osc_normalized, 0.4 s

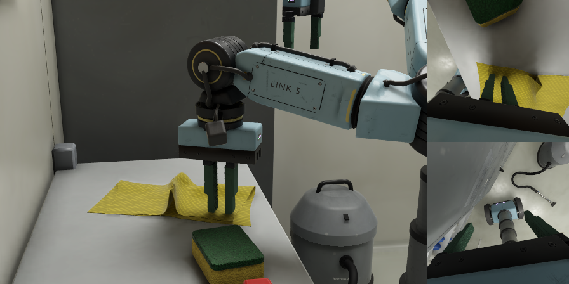R 357 12 1133, 0 0 -100, 0 -100 0, 110. L 173 570 980, -1 0 -100, 94 35 -1, 15. Camera -294 1190 1314, 59 -76 -29, -79 -61 -1

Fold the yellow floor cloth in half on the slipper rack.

[0.000, 0.000, 0.000, 0.000, 0.000, 0.000, -1.00, 0.000, 0.000, -0.035, 0.000, 0.000, 0.000, 0.72]
